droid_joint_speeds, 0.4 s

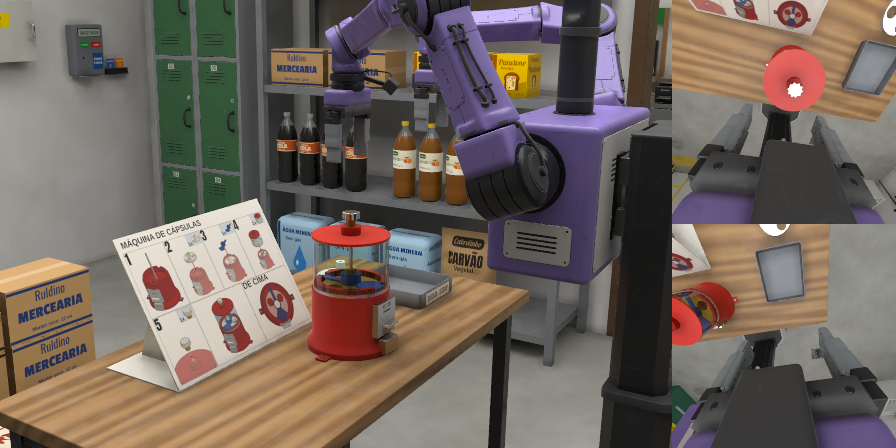R joints 166 43 25 100 103 104 172, 462 -312 1183, 0 0 -100, 0 -100 0, 94. L joints 157 1 35 89 11 -87 61, 470 39 1165, 0 0 -100, -2 -100 0, 86. Torso joints 770. Base. Camera -351 1366 1420, 52 -82 -25, -84 -54 0

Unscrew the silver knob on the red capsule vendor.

[0.02, 0.01, -0.01, 0.02, 0.00, 0.00, 0.00, 0.00, -0.14, 0.04, 0.15, -0.01, -0.20, 0.05, -0.51, 0.34, 0.000, 0.000, 0.000, 0.000]
